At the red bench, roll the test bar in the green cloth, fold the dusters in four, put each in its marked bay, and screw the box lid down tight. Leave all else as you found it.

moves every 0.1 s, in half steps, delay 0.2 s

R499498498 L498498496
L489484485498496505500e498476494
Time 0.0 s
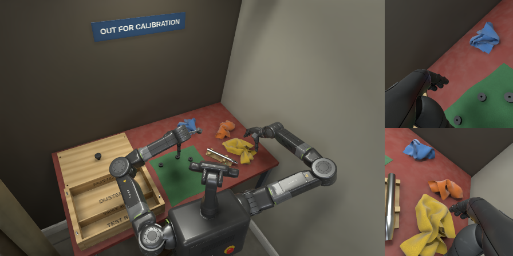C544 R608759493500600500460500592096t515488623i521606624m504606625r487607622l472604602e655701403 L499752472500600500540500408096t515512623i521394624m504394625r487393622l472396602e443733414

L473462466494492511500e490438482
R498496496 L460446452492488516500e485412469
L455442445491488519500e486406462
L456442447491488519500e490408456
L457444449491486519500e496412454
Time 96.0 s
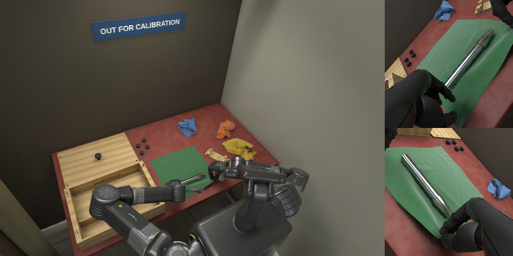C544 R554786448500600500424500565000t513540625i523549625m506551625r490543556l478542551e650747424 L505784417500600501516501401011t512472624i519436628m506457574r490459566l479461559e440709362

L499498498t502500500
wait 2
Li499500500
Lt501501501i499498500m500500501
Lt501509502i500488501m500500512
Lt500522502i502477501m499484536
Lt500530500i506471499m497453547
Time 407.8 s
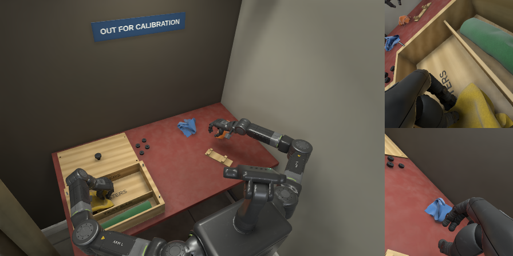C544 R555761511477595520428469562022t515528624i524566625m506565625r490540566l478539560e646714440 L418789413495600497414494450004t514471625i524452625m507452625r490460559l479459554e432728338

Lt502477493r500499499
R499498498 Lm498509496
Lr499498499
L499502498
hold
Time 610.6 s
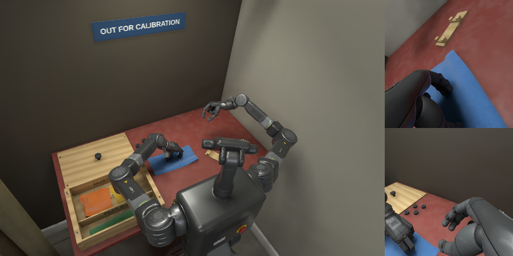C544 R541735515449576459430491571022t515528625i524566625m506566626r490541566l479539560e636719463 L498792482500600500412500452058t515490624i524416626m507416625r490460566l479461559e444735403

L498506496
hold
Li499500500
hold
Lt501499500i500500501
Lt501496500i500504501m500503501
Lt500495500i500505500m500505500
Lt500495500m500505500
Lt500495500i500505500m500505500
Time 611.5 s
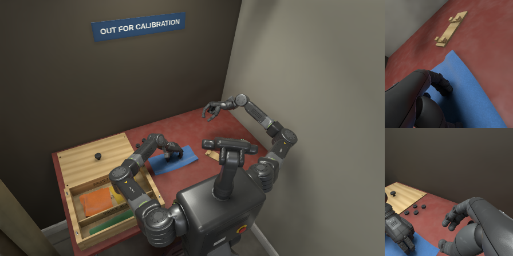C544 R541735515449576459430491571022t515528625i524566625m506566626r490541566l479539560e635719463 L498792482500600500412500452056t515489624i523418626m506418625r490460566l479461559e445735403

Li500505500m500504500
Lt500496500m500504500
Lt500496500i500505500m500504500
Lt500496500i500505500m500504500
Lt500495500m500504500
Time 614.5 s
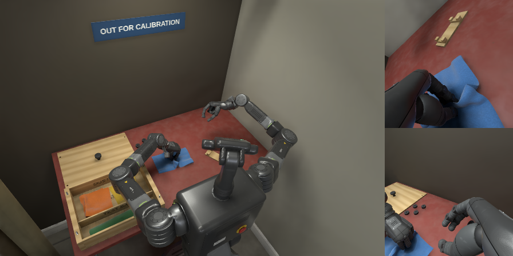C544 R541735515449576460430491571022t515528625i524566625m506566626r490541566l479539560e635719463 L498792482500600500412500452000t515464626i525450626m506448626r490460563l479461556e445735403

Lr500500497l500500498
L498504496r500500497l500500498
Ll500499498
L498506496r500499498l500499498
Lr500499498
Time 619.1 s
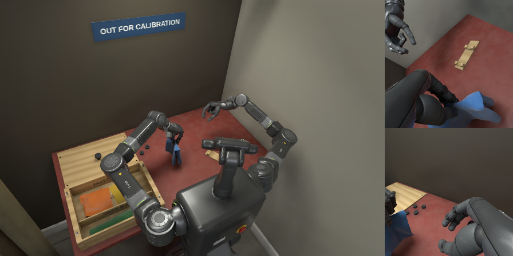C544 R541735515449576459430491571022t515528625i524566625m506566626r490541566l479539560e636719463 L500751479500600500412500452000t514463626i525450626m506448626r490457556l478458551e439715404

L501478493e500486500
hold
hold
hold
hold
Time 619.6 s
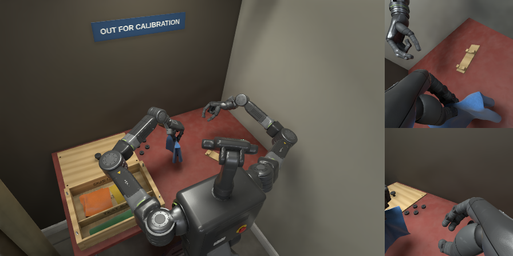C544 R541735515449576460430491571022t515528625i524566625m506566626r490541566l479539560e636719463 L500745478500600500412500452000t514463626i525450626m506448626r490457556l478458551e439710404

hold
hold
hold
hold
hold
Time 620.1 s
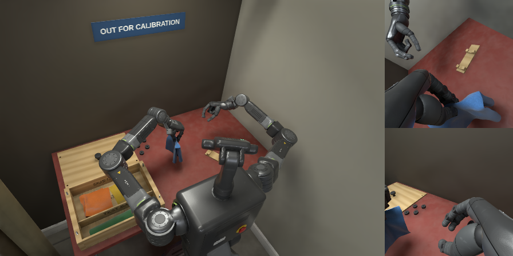C544 R541735515449576459430491571022t515528625i524566625m506566626r490541566l479539560e636719463 L500745478500600500412500452000t514463626i525450626m506448626r490457556l478458551e439711404

hold
hold
hold
hold
hold
hold
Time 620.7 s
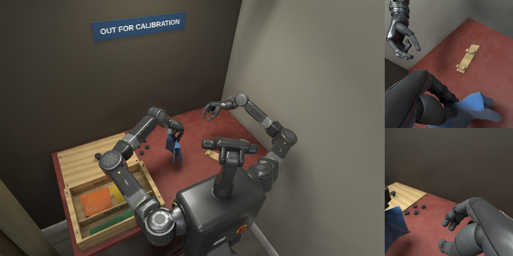C544 R541735515449576459430491571022t515528625i524566625m506566626r490541566l479539560e636719463 L500745478500600500412500452000t514463626i525450626m506448626r490457556l478458551e439711404

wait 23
L500496496
L496490491
L492484486
L488480481
L487478479499498498500
L487476479
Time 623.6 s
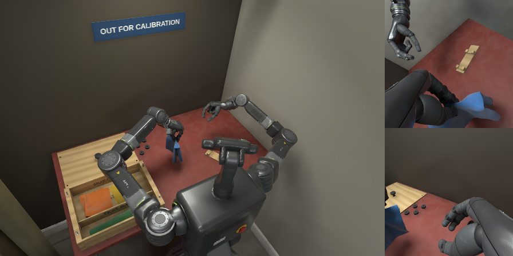C544 R541735515449576459430491571022t515528625i524566625m506566626r490541566l479539560e636719463 L500743477500600500412500452000t514463626i525450626m506448626r490457556l478458551e438710403

L487476479
L486478478
L483478475500498500500
L482476473
L479476472
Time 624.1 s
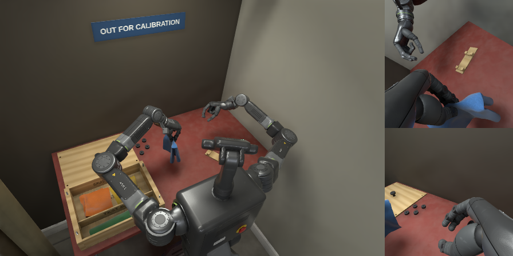C544 R541735515449576459430491571022t515528625i524566625m506566626r490541566l479539560e636719463 L496738472500600500413500451000t514463626i525450626m506448626r490457556l478458551e434708399

L477478471
L474478470500498500500
L471480467
L469482463e475490467
L463484459
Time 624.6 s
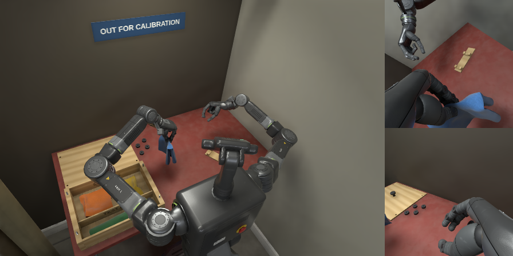C544 R541735515449576459430491571022t515528625i524566625m506566626r490541566l479539560e636719463 L490733465500600500414500450000t514463626i525450626m506448626r490457556l478458551e428706393

L461486458
L455490456
L453492455
L450492454
L449492452
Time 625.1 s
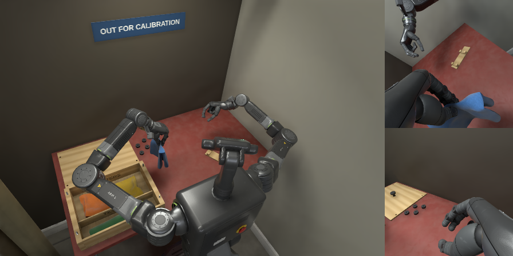C544 R541735515449576459430491571022t515528625i524566625m506566626r490541566l479539560e636719463 L480730455500600500414500450000t514463626i525450626m506448626r490457556l478458551e421706383

L446496449e474502444
L442496451e477498440
L438498450
L438496450
L436504451
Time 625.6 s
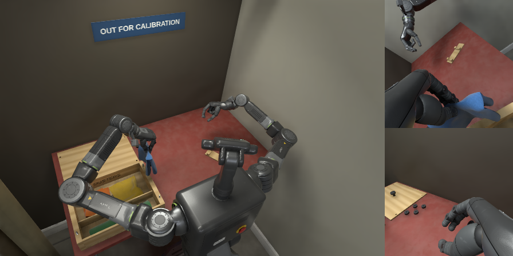C544 R541735515449576459430491571022t515528625i524566625m506566626r490541566l479539560e636719463 L466729443500600500414500450000t514463626i525450626m506448626r490457556l478458551e415707369

L435500454
L433502454
L435502454
L433504454
L436504455
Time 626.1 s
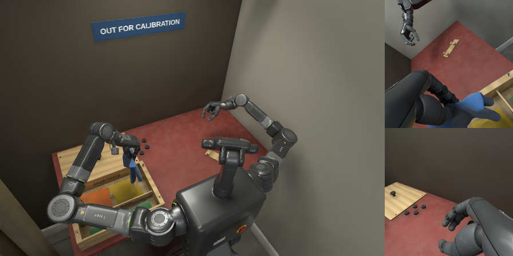C544 R541735515449576459430491571022t515528625i524566625m506566626r490541566l479539560e635718463 L450729431500600500414500450000t514463626i525450626m506448626r490457556l478458551e411709353

L435504458
L435506460
L437506459
L436506462e501494461
L439508463
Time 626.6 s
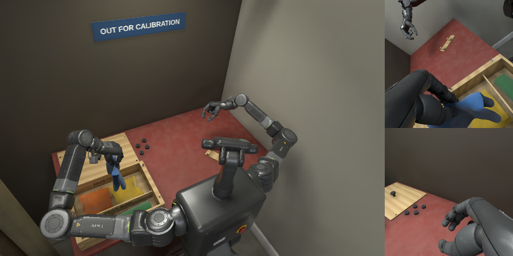C544 R541735515449576460430491571022t515528625i524566625m506566626r490541566l479539560e635718463 L433731421501600500414500450000t514463626i525450626m506448626r490457556l478458551e410710341

L441508464
L444508465
L447508468
L450508469
L453510470
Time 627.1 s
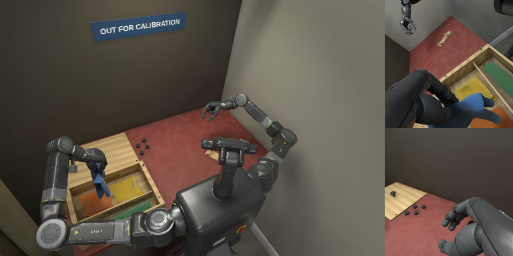C544 R541735515449576460430491571022t515528625i524566625m506566626r490541566l479539560e635719463 L417734411501600500414500450000t514463626i525450626m506448626r490457556l478458551e410710333

L457512475
L462514477
L468514481
L473514481
L476514484
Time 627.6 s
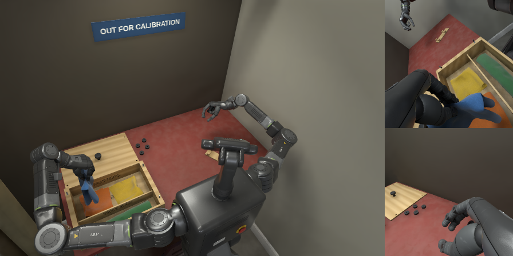C544 R541735515449576460430491571022t515528625i524566625m506566626r490541566l479539560e635719463 L405737405501600500414500450000t514463626i525450626m506448626r490457556l478458551e411710329

L482514488
L485516491
L491516493
L494518496
L497516497
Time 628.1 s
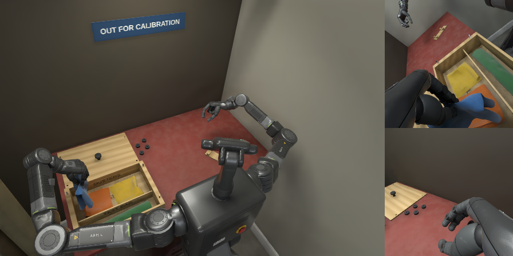C544 R541735515449576460430491571022t515528625i524566625m506566626r490541566l479539560e635719463 L400742402500600500414500450000t514463626i525450626m506448626r490457556l478458551e411711328

L498516496
L501516497
L502516499
L502514499
L502512499
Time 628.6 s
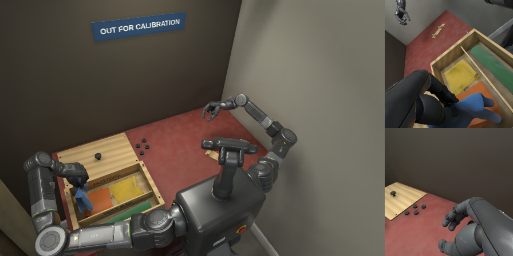C544 R541735515449576460430491571022t515528625i524566625m506566626r490541566l479539560e635719463 L399747401500600500414500450000t514463626i525450626m506448626r490457556l478458551e411712327

L504512498
hold
L502502499
hold
hold
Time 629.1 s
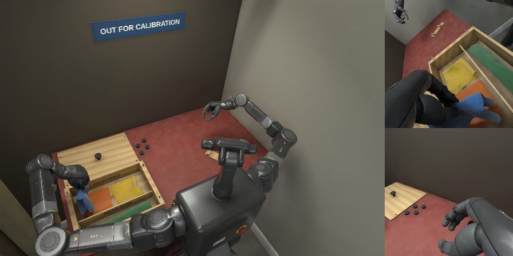C544 R541735515449576460430491571022t515528625i524566625m506566626r490541566l479539560e635719463 L399750401500600500414500450000t514463626i525450626m506448626r490457556l478458551e411713326

hold
hold
hold
L503496501
hold
hold
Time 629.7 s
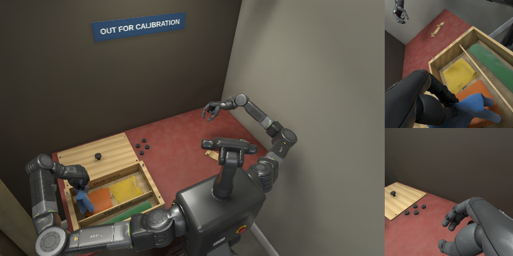C544 R541735515449576460430491571022t515528625i524566625m506566626r490541566l479539560e635719463 L399750401500600500414500450000t514463626i525450626m506448626r490457556l478458551e411713326

hold
hold
L510506502
L516512506
L518516507
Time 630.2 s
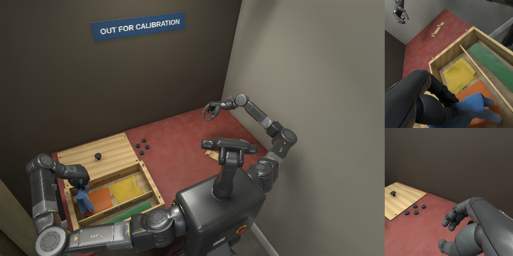C544 R541735515449576460430491571022t515528625i524566625m506566626r490541566l479539560e635719463 L400750402500600500414500450000t514463626i525450626m506448626r490457556l478458551e411713327

L517514510
L519514509
L519512509
L521510509
L522508510
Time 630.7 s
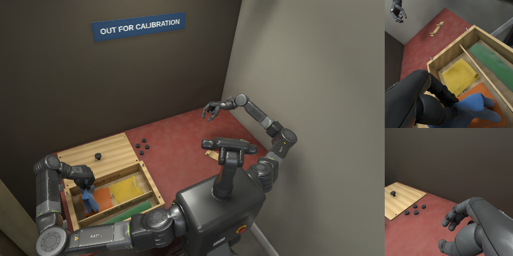C544 R541735515449576460430491571022t515528625i524566625m506566626r490541566l479539560e635719463 L404754404500600500414500450000t514463626i525450626m506448626r490457556l478458551e411714326

L522506510e500498500
L522506510e499498503
L522506510503500501500e499498498
L524506511
L524504511
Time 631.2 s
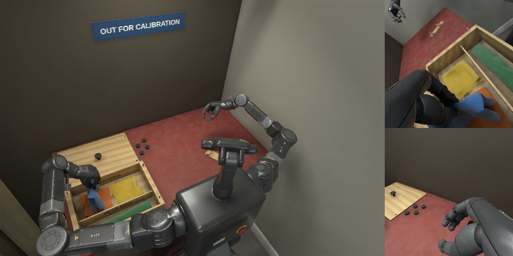C544 R541735515449576460430491571022t515528625i524566625m506566626r490541566l479539560e635719463 L409756407500600500414500450000t514463626i525450626m506448626r490457556l478458551e411715327

L524504511
L524504511
L525506513
L525506513
L525508513
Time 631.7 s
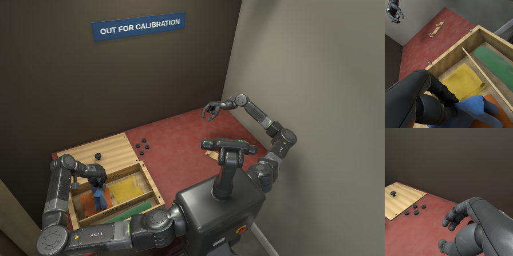C544 R541735515449576460430491571022t515528625i524566625m506566626r490541566l479539560e635719463 L416758411500600500413500450000t514463626i525450626m506448626r490457556l478458551e411715327

L525508513
L527508513
L527508513
L525510513500500500500
L525510513
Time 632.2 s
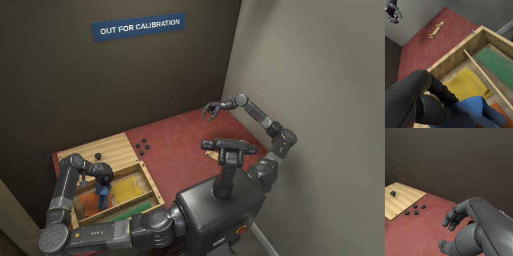C544 R541735515449576460430491571022t515528625i524566625m506566626r490541566l479539560e635719463 L422761414500600500413500450000t514463626i525450626m506448626r490457556l478458551e411717330

L525510513
L527510513
L526510511
L524512511
L523512512
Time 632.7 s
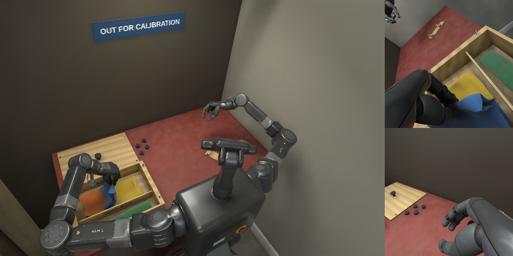C544 R541735515449576460430491571022t515528625i524566625m506566626r490541566l479539560e635719463 L429764418500600500413500450000t514463626i525450626m506448626r490457556l478458551e411718332

L524512511
L524512511
L524512511
L523510512e500500515
L516506506
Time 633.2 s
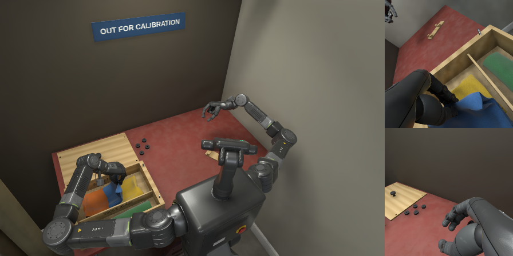C544 R541735515449576460430491571022t515528625i524566625m506566626r490541566l479539560e635719463 L435767422500600500413500450000t514463626i525450626m506448626r490457556l478458551e411720335

hold
hold
hold
hold
hold
L499498498
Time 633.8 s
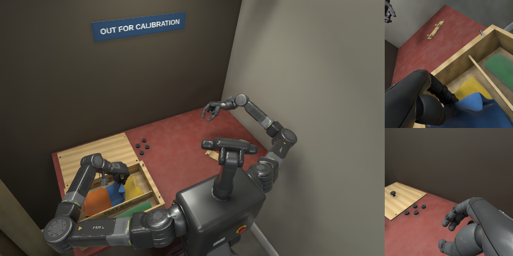C544 R541735515449576460430491571022t515528625i524566625m506566626r490541566l479539560e635719463 L437769423500600500413500450000t514463626i525450626m506448626r490457556l478458551e411720337

hold
hold
L499498498
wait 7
L502500499
L504502500
L507504501
L510506502
L510506502
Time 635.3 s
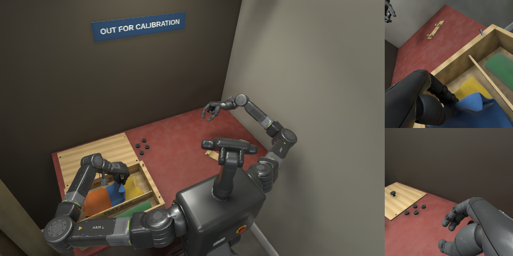C544 R541735515449576460430491571022t515528625i524566625m506566626r490541566l479539560e635719463 L437769423500600500413500450000t514463626i525450626m506448626r490457556l478458551e411720337

L510506502
L508504503
L508504503
L508504503
L508506503
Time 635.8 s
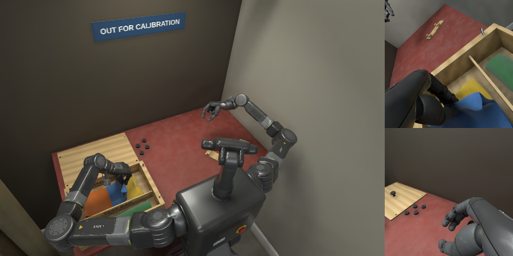C544 R541735515449576460430491571022t515528625i524566625m506566626r490541566l479539560e635719463 L440771424500600500413500450000t514463626i525450626m506448626r490457556l478458551e411721339

L508506503
L510506502
L510504502
L510504502
L508506503
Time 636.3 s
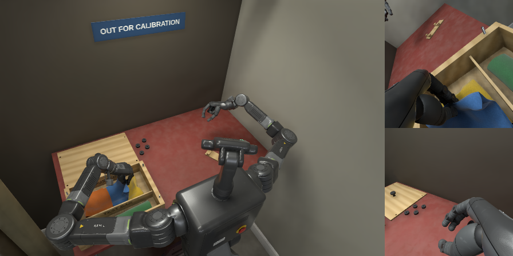C544 R541735515449576460430491571022t515528625i524566625m506566626r490541566l479539560e635719463 L442773426500600500413500450000t514463626i525450626m506448626r490457556l478458551e411722340

L508506503
L508506503
L508506503
L508508503
L508508503
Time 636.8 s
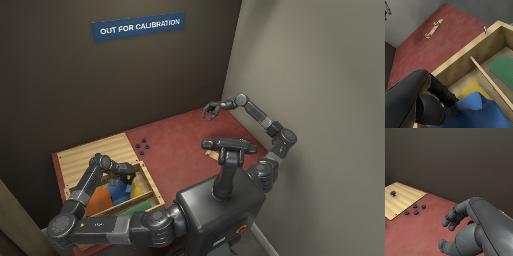C544 R541735515449576460430491571022t515528625i524566625m506566626r490541566l479539560e635719463 L444775427500600500413500450000t514463626i525450626m506448626r490457556l478458551e411723341

L509506501
L509506501
L507506501
L508506503
L505506502
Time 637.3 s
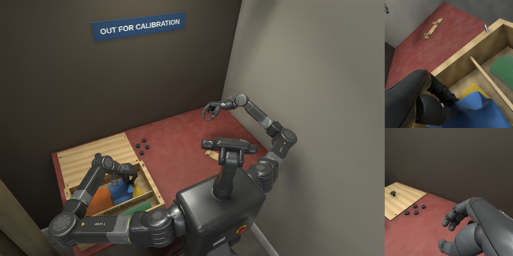C544 R541735515449576460430491571022t515528625i524566625m506566626r490541566l479539560e635719463 L446777428500600500413500450000t514463626i525450626m506448626r490457556l478458551e411725343

L507508501
L507508501
L508508503
L507506501
L507508501
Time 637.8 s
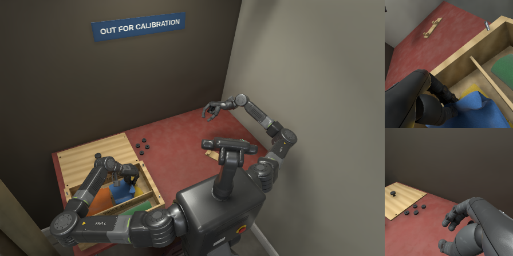C544 R541735515449576460430491571022t515528625i524566625m506566626r490541566l479539560e635719463 L448780429500600500413500450000t514463626i525450626m506448626r490457556l478458551e412726344

L507508501
L507508501
L505506502
L505508502
L505508502
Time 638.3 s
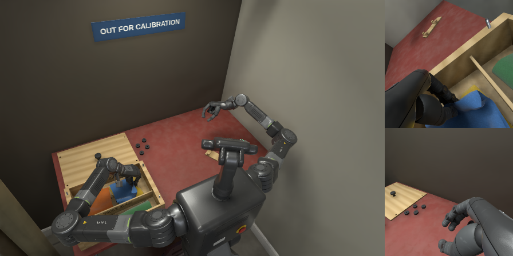C544 R541735515449576460430491571022t515528625i524566625m506566626r490541566l479539560e635719463 L450782430500600500413500450000t514463626i525450626m506448626r490457556l478458551e412727345

L504504500
hold
hold
L498494496
L496488495
L493484494499500498500
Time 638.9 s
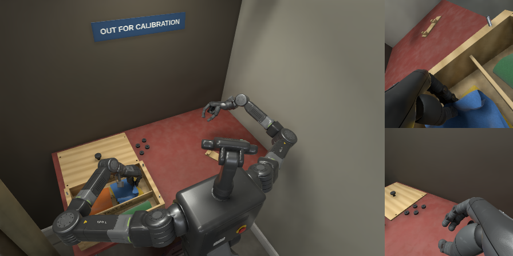C544 R541735515449576460430491571022t515528625i524566625m506566626r490541566l479539560e635719463 L450783431500600500413500450000t514463626i525450626m506448626r490457556l478458551e412728346

L493482494
L491482495
L491480495
L490478491
L489476489e496480495
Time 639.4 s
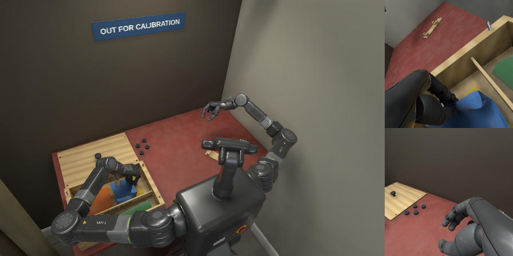C544 R541735515449576460430491571022t515528625i524566625m506566626r490541566l479539560e635719463 L449780430501600500413500450000t514463626i525450626m506448626r490457556l478458551e412727345

L487474490e496480495
L483472490e497484493
L479470487e498488490
L479468485e498490486
L479466485
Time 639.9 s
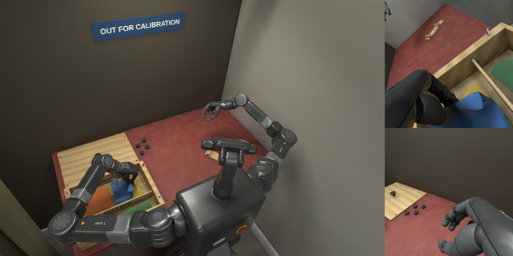C544 R541735515449576459430491571022t515528625i524566625m506566626r490541566l479539560e635719463 L446774428501600500413500450000t514463626i525450626m506448626r490457556l478458551e411723343

L476466484498500501500
L471464484
L471464484
L471466482
L470466480
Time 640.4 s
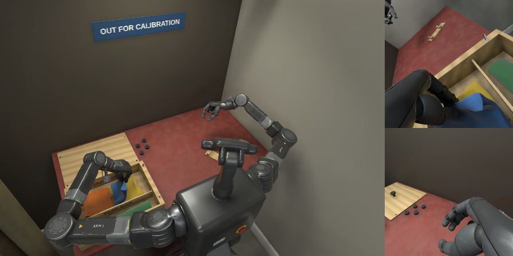C544 R541735515449576460430491571022t515528625i524566625m506566626r490541566l479539560e635719463 L439766424500600499413500450000t514463626i525450626m506448626r490457556l478458551e411720339

L468468481
L467470479
L467470479
L467470479
L465470480
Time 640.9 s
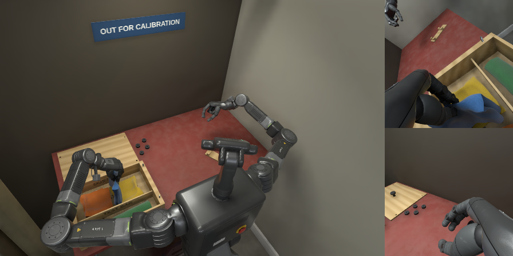C544 R541735515449576460430491571022t515528625i524566625m506566626r490541566l479539560e635719463 L431758420500600499413500450000t514463626i525450626m506448626r490457556l478458551e410717335

L465472478
L465472480
L465474480
L465476480
L467478479
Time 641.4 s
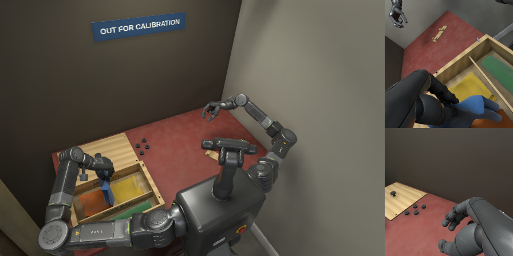C544 R541735515449576460430491571022t515528625i524566625m506566626r490541566l479539560e635719463 L422751415500600499413500450000t514463626i525450626m506448626r490457556l478458551e411715332

L468480481
L470484480
L473488481
L473488483
L474490485e500492496
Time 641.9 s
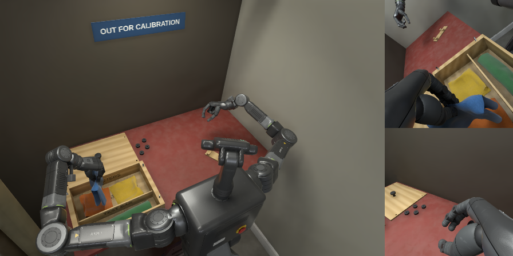C544 R541735515449576460430491571022t515528625i524566625m506566626r490541566l479539560e635719463 L414746410500600499413500450000t514463626i525450626m506448626r490457556l478458551e411713330

L476490484e500492496
L476492484e500492496
L479494487
L481496486
L482496488
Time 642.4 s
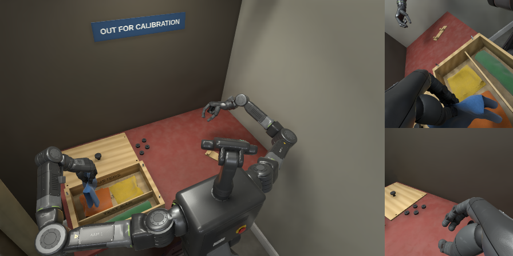C544 R541735515449576460430491571022t515528625i524566625m506566626r490541566l479539560e635719463 L407743406500600499413500450000t514463626i525450626m506448626r490457556l478458551e411712328

L482496488
L485496491
L492496492
hold
hold
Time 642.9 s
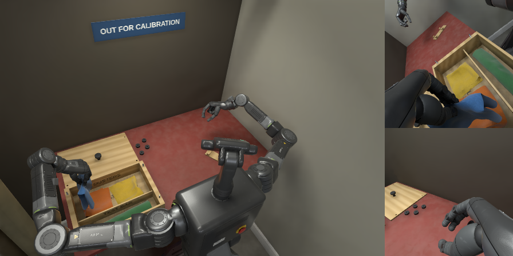C544 R541735515449576460430491571022t515528625i524566625m506566626r490541566l479539560e635719463 L402743403500600499413500450000t514463626i525450626m506448626r490457556l478458551e411711328

hold
L500498500
hold
hold
hold
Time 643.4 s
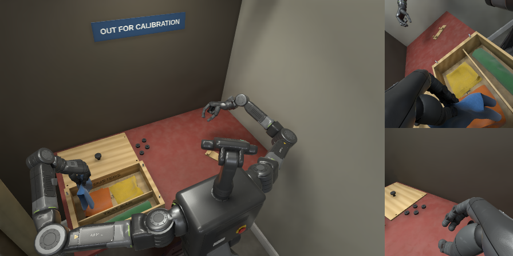C544 R541735515449576460430491571022t515528625i524566625m506566626r490541566l479539560e635719463 L401743403500600499413500450000t514463626i525450626m506448626r490457556l478458551e411711328

hold
hold
hold
hold
hold
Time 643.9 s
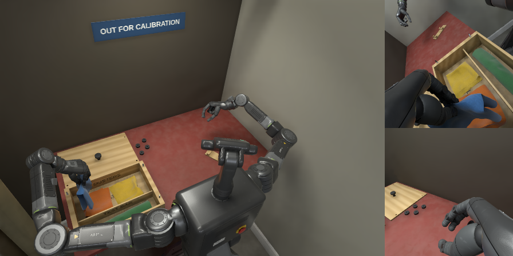C544 R541735515449576460430491571022t515528625i524566625m506566626r490541566l479539560e635719463 L401743403500600499413500450000t514463626i525450626m506448626r490457556l478458551e411711328

hold
hold
hold
hold
hold
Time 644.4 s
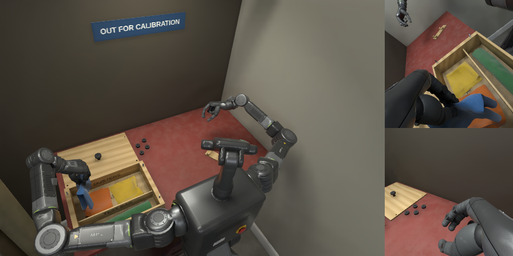C544 R541735515449576460430491571022t515528625i524566625m506566626r490541566l479539560e635719463 L401743403500600499413500450000t514463626i525450626m506448626r490457556l478458551e411711328

hold
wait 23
L501504497
L499510498
L498514496
L497514497503500501500
